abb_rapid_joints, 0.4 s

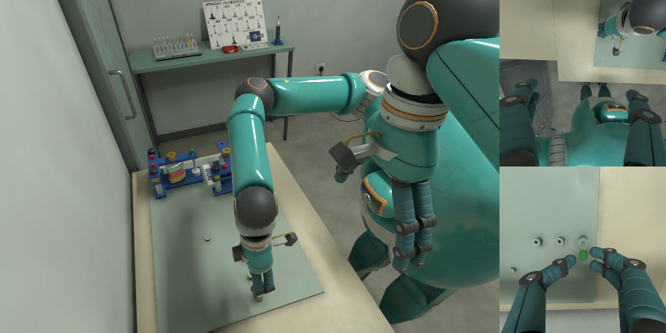R joints 114 31 -85 86 99 -81 -14, 472 40 108, 0 0 -100, -3 100 0, 19, tips 0 -18 145, 12 18 146, -12 18 146. L joints 128 66 -54 106 -51 115 -7, 342 146 406, 0 0 -100, 0 -100 0, 126, tips 0 75 145, 12 -74 147, -12 -74 147. Torso joints 444. Base. Camera 565 336 707, -21 -72 -66, -95 30 -2
T_ROB_R: MoveAbsJ [113.6,31.1,-85.0,86.3,99.5,-80.8,-13.5], vmax, fine, tool0;
T_ROB_R: g_MoveTo 19.3;
T_ROB_R: Set_thumb [0.0,-18.4,144.7];
T_ROB_R: Set_index [11.5,18.3,145.9];
T_ROB_R: Set_middle [-11.5,17.7,146.2];
T_ROB_L: MoveAbsJ [127.6,65.7,-54.3,106.4,-51.3,115.2,-6.7], vmax, fine, tool0;
T_ROB_L: g_MoveTo 126.1;
T_ROB_L: Set_thumb [0.0,75.1,145.4];
T_ROB_L: Set_index [11.5,-74.0,146.6];
T_ROB_L: Set_middle [-11.5,-74.0,146.6];
Set_torso [444.1];
Set_base [0.0,0.0,0.0];

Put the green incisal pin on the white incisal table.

T_ROB_R: MoveAbsJ [113.6,31.1,-85.0,86.2,99.5,-80.9,-13.5], vmax, fine, tool0;
T_ROB_R: g_MoveTo 5.6;
T_ROB_R: Set_thumb [0.0,-8.4,143.4];
T_ROB_R: Set_index [11.5,9.4,143.5];
T_ROB_R: Set_middle [-11.5,16.7,146.2];
Set_base [-0.1,0.0,0.0];
